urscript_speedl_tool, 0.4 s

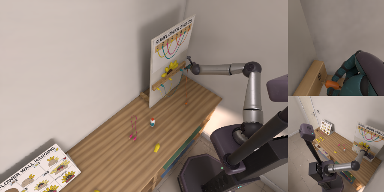R 364 1020 1112, -45 76 47, 72 0 69, 4, tips 16 33 124, 16 60 126, 6 44 68, -9 41 61, -22 40 55. Base. Camera 2096, 0 79 62, 100 1 0

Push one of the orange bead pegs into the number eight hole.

speedl(in_tool([0.015, -0.010, 0.016, 0.00, 0.00, 0.00]), a=5)
rq_move(255)
set_thumb([0.004, 0.033, -0.012])
set_index([0.006, -0.032, -0.012])
set_middle([0.000, 0.000, -0.008])
set_ring([-0.001, 0.002, -0.009])
set_little([0.000, 0.005, -0.006])
set_base([0.000, 0.000, 0.000])
